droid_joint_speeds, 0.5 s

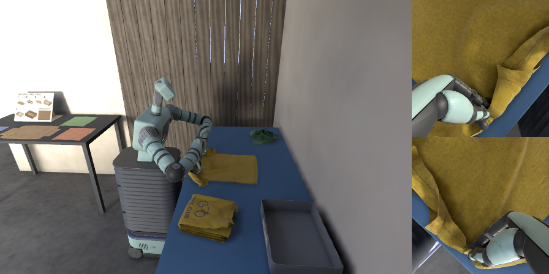R joints 62 64 -54 133 124 -117 119, 318 -172 24, -72 2 -69, 69 -1 -72, 0, tips 12 34 105, 18 42 106, 4 42 106. L joints 71 39 -60 121 125 -128 132, 331 56 22, -70 8 -71, -71 7 70, 0, tips 13 -41 104, 19 -46 107, 5 -28 99. Torso joints 166. Base. Camera 550 -1417 848, -10 90 -42, 100 10 -2

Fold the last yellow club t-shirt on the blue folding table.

[-0.03, 0.00, 0.03, 0.03, 0.03, -0.04, 0.04, 1.00, -0.006, -0.042, 0.030, 0.004, 0.034, 0.022, 0.000, 0.022, 0.009, 0.00, 0.01, -0.02, 0.02, 0.02, 0.02, 0.04, 1.00, -0.007, 0.045, 0.031, 0.005, -0.033, 0.019, -0.002, -0.025, 0.009, 0.000, 0.000, 0.000, 0.000]
